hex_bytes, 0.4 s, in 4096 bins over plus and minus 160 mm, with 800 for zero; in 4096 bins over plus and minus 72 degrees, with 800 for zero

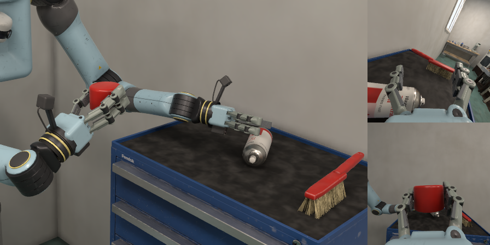R -127 383 1122, 55 -48 68, 76 -5 -65, 63. L 243 550 1403, 92 3 -39, -36 -30 -88, 104. Camera 677, 2 37 93, 100 -6 0

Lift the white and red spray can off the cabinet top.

8008008008008008007C483377D8DE96576F73200D
